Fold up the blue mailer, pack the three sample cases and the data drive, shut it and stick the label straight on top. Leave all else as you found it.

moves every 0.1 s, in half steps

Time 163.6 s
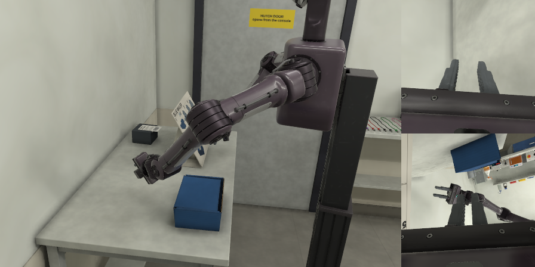C522 R517656604467526409590481462010e590571656 L442658544461545580554582480030e507573441

B547472441
B547471440
B546471440
B545472442
B544473444
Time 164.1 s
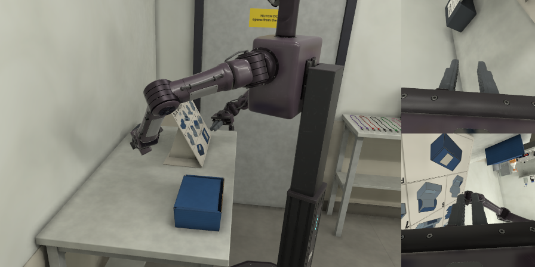C522 R520656647447525419579481442010e603571681 L434658606480545587548582468030e473573491

B542475447
B538477451
B535479456
B530482462
B525485468
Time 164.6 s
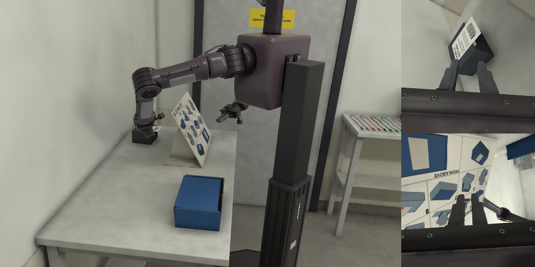C522 R529656679434525429568481429010e618571698 L437658653496545589542582460030e455573535

B520489474
B515492482
B509495490
hold
hold
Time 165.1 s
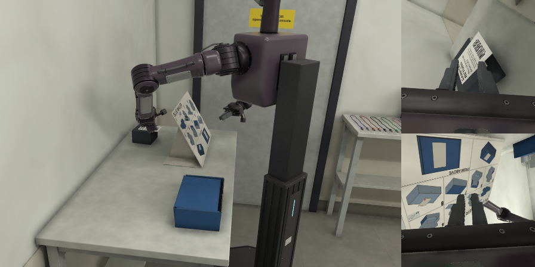C522 R532656687431525433565481426010e623571704 L439658666500545589540582459030e450573550

L510506489517512502500
L517516484533522505500
L518524480536518508500
L518524480537510511500
L518520480538498514500
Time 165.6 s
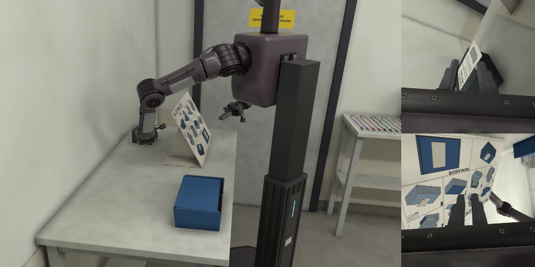C522 R532656687431525433565481426010e623571703 L443664661509518598530593480030e455586552

L517516484535486515500
L511522505522488509500
L506530529
L502526543
L502518543
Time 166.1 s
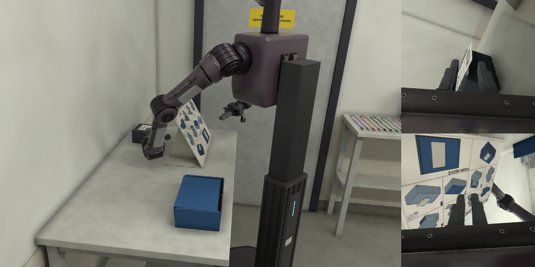C522 R532656687431525433565481426010e623571703 L444670667503504600525597495030e466604560

L500508538
L503502530
L503498517
L500498504502498501470
hold
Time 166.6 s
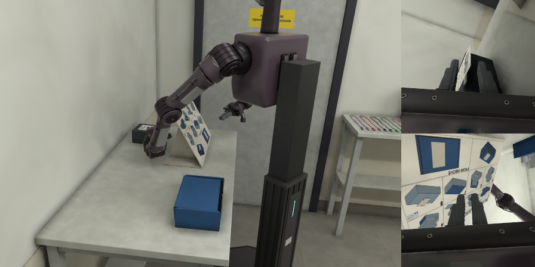C522 R532656687431525433565481426010e623571703 L445671673502504600525597496030e470607566

L502498496500500500500
L501496498
hold
hold
L501506498497500496500
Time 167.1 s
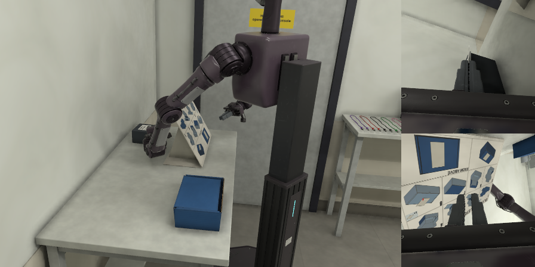C522 R532656687431525433565481426010e623571703 L444669673502503600524597497000e470607566

L496498498494500484500
L494488499492500472500
L489476499492500470500
L487466500495500473500
L485462499496500480500e473466491
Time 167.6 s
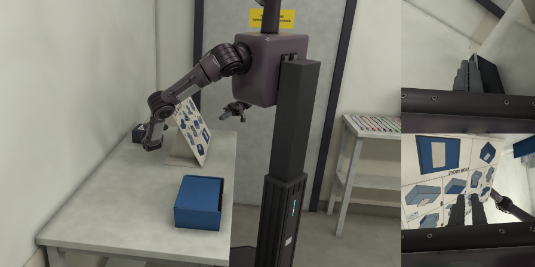C522 R532656687431525433565481426010e623572703 L442664673504508600546589491000e464600561

L488462501497500488500
L489460499
L492462498
L494456499502500510500
L496448500504500520500
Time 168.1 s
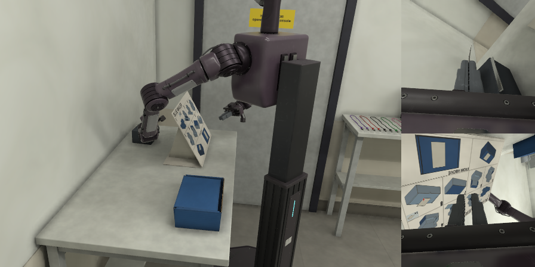C522 R532656687431525433565481426010e623571703 L440655674504508600546588491000e458592557

L498442499507500532500
L499440497509500537500
L502460496504502524500
hold
L501498498502500501500
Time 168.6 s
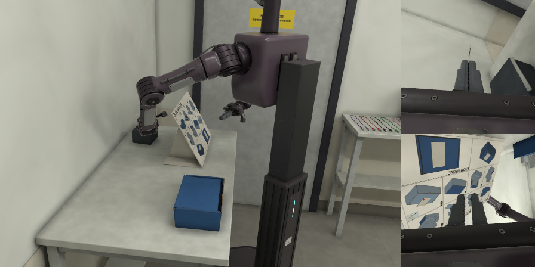C522 R532656687431525433565481426010e623571703 L439643674503505600525597495000e454585554

hold
hold
hold
hold
R503498499 L503498499
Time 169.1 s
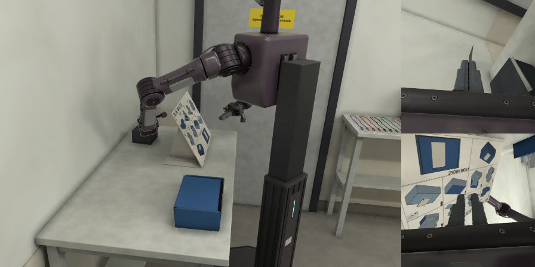C522 R532656687431525433565481426010e623571703 L439644674502504600525597495000e455585554

L502498501
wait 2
R501498498
hold
B499501502
B492504510
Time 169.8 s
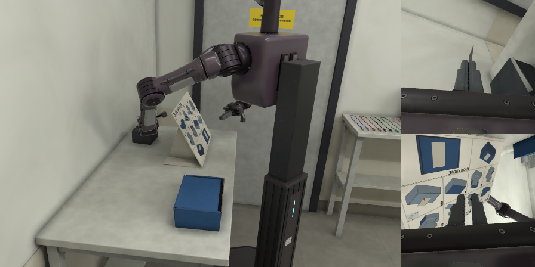C522 R532656687431525432565481426010e622571703 L439644674502504600526597495000e455586554

B483509521
B474513532
B466517542
B458521551
B452524559
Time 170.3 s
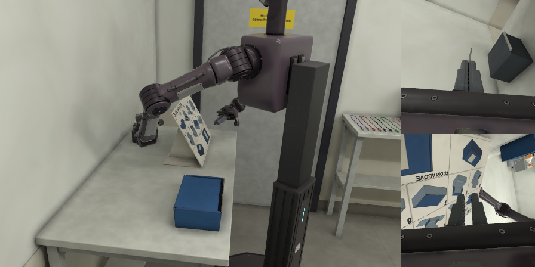C522 R523656663441525424574481436010e611571692 L433644637489504599526597499000e465585520

B447526565
B443527569
B441527572
L504496500 B440528574
B441528573
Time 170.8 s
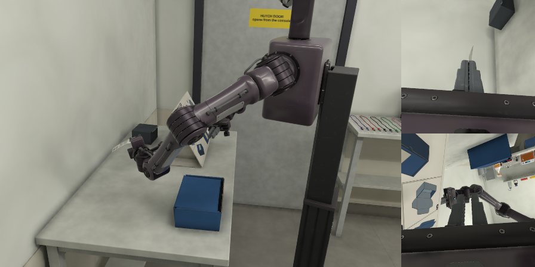C522 R516656613463525411589481458010e593571664 L435644564463504593525597506000e497585460

B443527570
B446525566
B451523560
B457521553
B464518544
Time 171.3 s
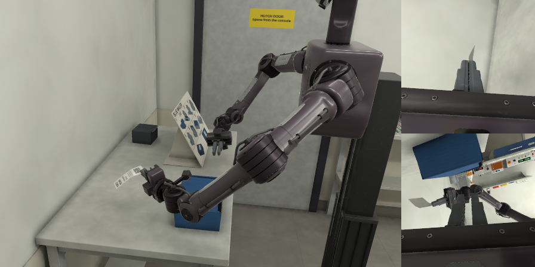C522 R520655571484526405596481479010e583572636 L453643505443504582523597512000e540586415

B472515535
B481510525
B490505513
hold
hold
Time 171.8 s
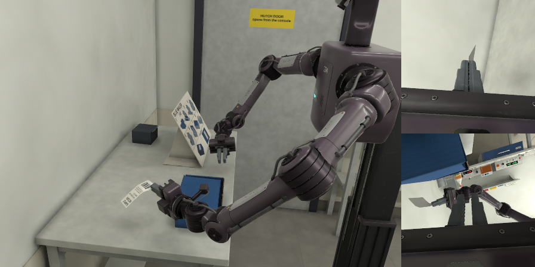C522 R525655553494526404597481489010e581572626 L465643481435504576522597514000e556586403

hold
hold
hold
hold
hold
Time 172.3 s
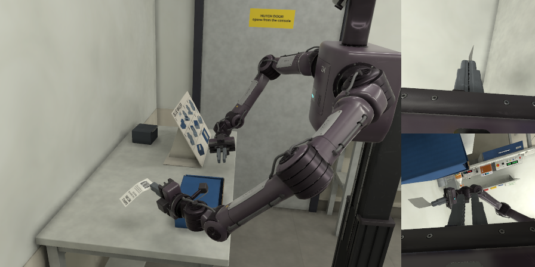C522 R525655553494525403598481489010e581571626 L465643481435504576522597514000e556585403

hold
hold
hold
R505490485496522480520e531506515 L542498524500504500500
R508482469493544459500e556506527 L583498549500508500500
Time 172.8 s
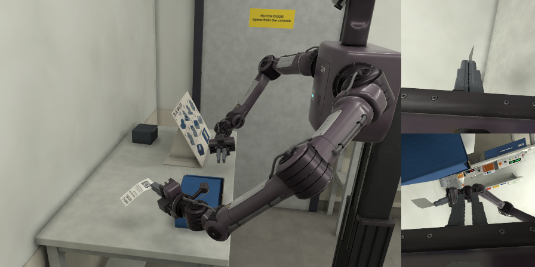C522 R524656553492525404597479486010e584572628 L465644482435504576522597514000e557585402

R514478467491548454500 L599496557498508499500
R514476467489548455500 L597494558496512498500
R510472465484548455500 L595498561495524497500
R509468462478548454500 L595500561494534499500
R511470463470550452500 L597500562496546500500e484482506
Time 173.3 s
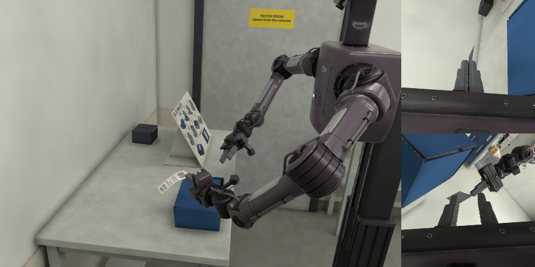C522 R527648542456524413558434453030e598572633 L495643500451508587525597505000e559582398

R513472464464552454500 L602502565498556499500e475484515
R511476468460554459500 L604502565504558500500e469496527
R509482471458554462500 L597502558509554500500
R508486475458552462500 L559500535507534499500
R508488475456552463500 L522498510
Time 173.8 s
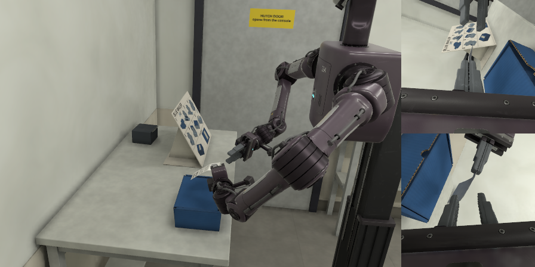C522 R529643535428518433508406466030e602580631 L518644515493505600526597497000e553581404

R509490473454552462500e484562468
R510492474457548464500
R508496484475530479500 L501500498
R504498495492510494500
R502498501
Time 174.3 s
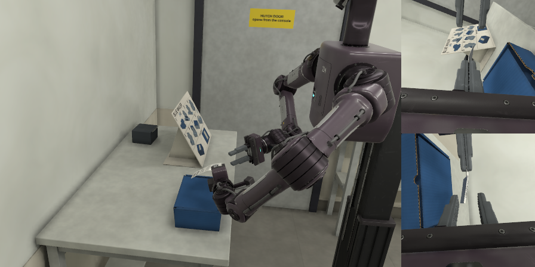C522 R531641529412522457474404503030e600593625 L519644515495505600526597497000e553581404

hold
R499500497
R480504486
R458510476
R447512472
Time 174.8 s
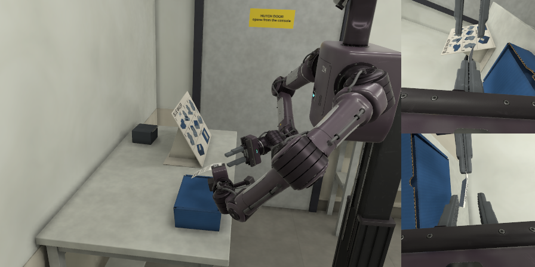C522 R526642527412522457474403503030e597595622 L519644515495505600526597497000e553581404

R450510474
R472506484
R495502496500500500470
hold
hold
